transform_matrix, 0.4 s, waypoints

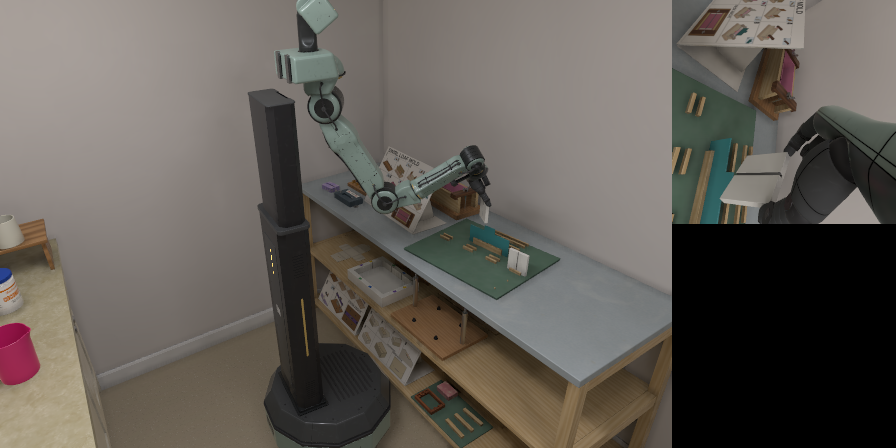R 649 -188 240, 43 -23 -87, 40 92 -4, 49, tips 20 10 149, 19 102 150, 8 54 76, -14 51 68. Base. Camera -575 -1562 1080, 35 81 -47, 91 -42 -5
matrix: -0.807 0.399 0.435 0.649 0.331 0.916 -0.225 -0.188 -0.488 -0.038 -0.872 0.240; gripper: 0.049; thumb: 0.020 0.010 0.149; index: 0.019 0.102 0.150; middle: 0.008 0.054 0.076; ring: -0.014 0.051 0.068
base: 0.000 0.000 0.000

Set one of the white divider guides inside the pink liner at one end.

matrix: -0.647 0.682 0.342 0.687 0.591 0.731 -0.341 -0.082 -0.483 -0.018 -0.876 0.265; gripper: 0.033; thumb: 0.019 0.027 0.148; index: 0.021 0.086 0.149; middle: 0.008 0.053 0.077
